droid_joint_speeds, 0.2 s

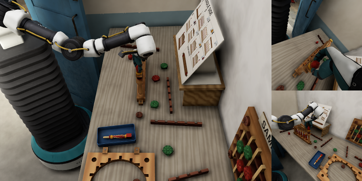R joints 50 46 50 67 -111 -89, 463 -522 244, 0 0 -100, 28 96 0, 28, tips 16 24 123, 24 67 125, 6 68 126, -10 42 56, -22 42 51. Torso joints 448. Base. Camera 42 -1302 1024, 31 61 -73, 86 -51 -6

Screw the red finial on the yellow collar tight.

[-0.05, 0.02, 0.05, 0.06, 0.02, 0.06, 0.74, -0.005, -0.019, 0.010, -0.005, -0.015, 0.005, 0.000, -0.025, -0.003, 0.001, -0.004, 0.050, 0.002, -0.013, 0.043, 0.000, 0.000, 0.000, 0.00]
